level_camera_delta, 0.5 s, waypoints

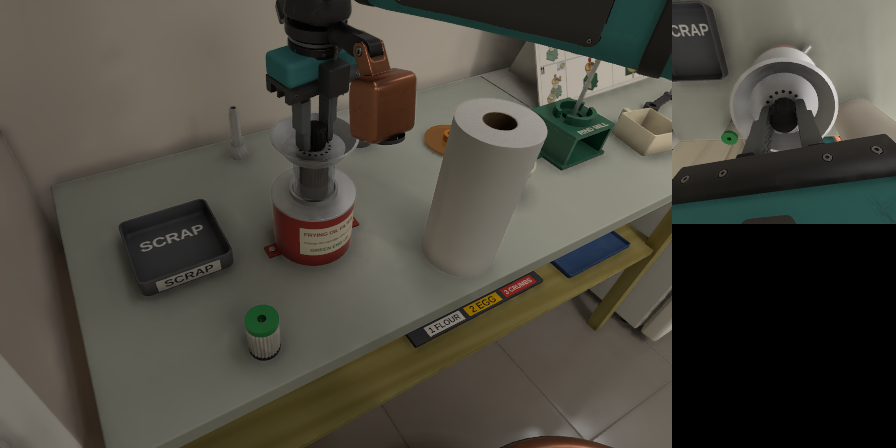R -13 348 522, 0 100 0, 76 0 65, 28. Camera 541, 3 70 71, 100 -5 0

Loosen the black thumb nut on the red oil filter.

R500501500500523500515
